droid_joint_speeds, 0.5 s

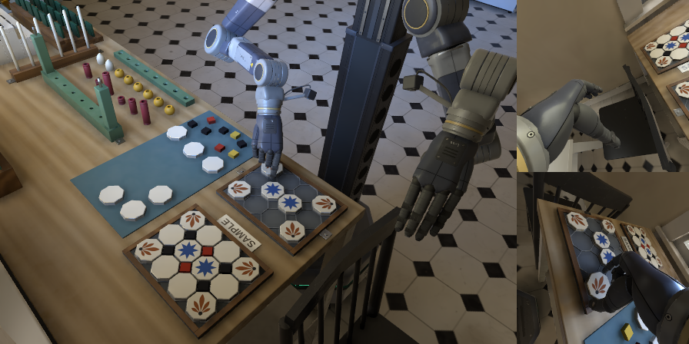R joints 40 34 -102 108 17 -65 28, 360 39 22, 0 0 -100, 71 70 0, 43, tips 16 6 125, 14 84 125, 6 45 64, -10 42 56, -22 41 51. L joints 73 45 -39 112 42 -104 4, 422 420 231, 0 0 -100, -98 -19 0, 96, tips 15 12 123, 21 -106 124, 4 -106 125, -13 -107 122, -28 -104 102. Torso joints 603. Base. Camera 952 539 741, -53 -49 -69, -71 71 4

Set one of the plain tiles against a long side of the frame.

[-0.02, 0.01, 0.04, 0.03, 0.02, -0.05, 0.00, 0.53, 0.000, 0.005, 0.000, 0.002, -0.001, 0.000, 0.000, -0.002, 0.011, 0.000, -0.001, 0.009, 0.001, -0.001, 0.007, 0.00, 0.00, 0.00, 0.00, 0.00, 0.00, 0.00, 0.00, 0.000, 0.000, 0.000, 0.000, 0.000, 0.000, 0.000, 0.000, 0.000, 0.000, 0.000, 0.000, 0.000, 0.000, 0.000, 0.000, 0.000, 0.000, 0.000]
